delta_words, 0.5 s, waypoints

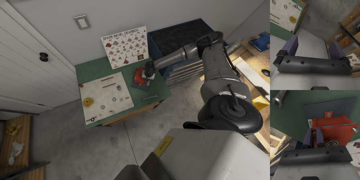R 106 699 377, 0 100 0, -98 0 21, 12. L -510 195 -105, 0 100 0, -71 0 -71, 94. Base. Head -45 68. Camera 1628, 0 93 37, 100 0 0

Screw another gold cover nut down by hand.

R right 0 cw 61 close 4 L right 0 B500500500
